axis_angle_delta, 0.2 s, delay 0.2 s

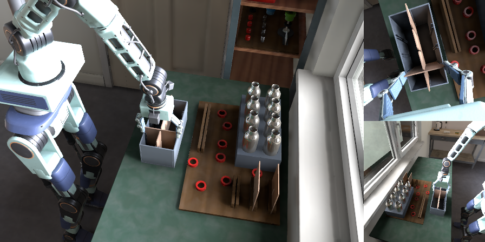R 434 -21 125, 0 17 -98, 100 1 0, 113. Base. Camera 669 -811 1101, -13 65 -75, 98 21 1

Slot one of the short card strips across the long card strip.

position: 0.0 0.0 0.0; rotation: -0.65 -0.46 -0.60 0.1; gripper: 12.4
base: 0.0 0.0 0.0
